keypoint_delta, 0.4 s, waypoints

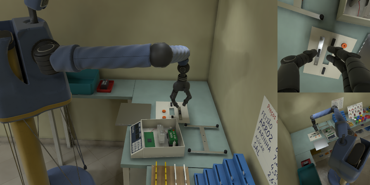R 267 932 1496, -3 100 -1, -99 -3 -14, 28, tips 0 -32 177, 15 19 178, -15 19 178. Base. Camera 1048, 0 49 87, 100 1 0

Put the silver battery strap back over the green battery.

R511540540500499495514502512t500508500i500500500m500500500 B501500500
